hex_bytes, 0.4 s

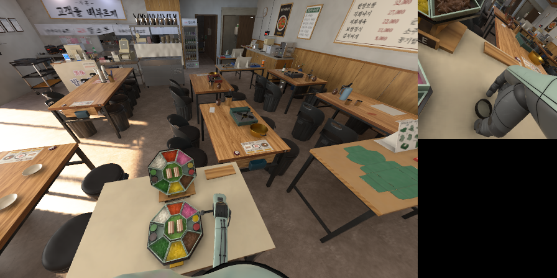R 52 944 416, 0 100 0, 9 0 100, 38, tips 19 16 149, 20 95 150, 8 52 89, -14 49 79. Base. Head 38 40. Camera 1764, 0 64 77, 100 0 0

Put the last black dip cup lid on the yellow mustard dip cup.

81B7EB7F57F65997E4A97800800800800800800800800800800800800800800800800800
